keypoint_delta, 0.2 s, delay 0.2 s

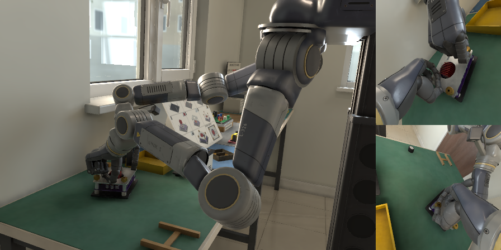R -153 342 914, 0 100 0, 29 0 -96, 4, tips 18 33 106, 18 59 108, 7 45 63, -10 42 57, -22 40 52. L -207 349 818, -8 99 7, 73 11 -67, 0, tips 18 -40 103, 21 -50 105, 7 -45 63, -10 -43 56, -22 -42 51. Base. Camera 386, 1 21 98, 100 -5 0

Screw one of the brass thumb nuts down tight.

R499501501499499504502499495t496498500i504505500m500499505r500499503l501499503 L500512501503501498503501498t501495499i500505498m500500501r500500500l500500500 B500500500
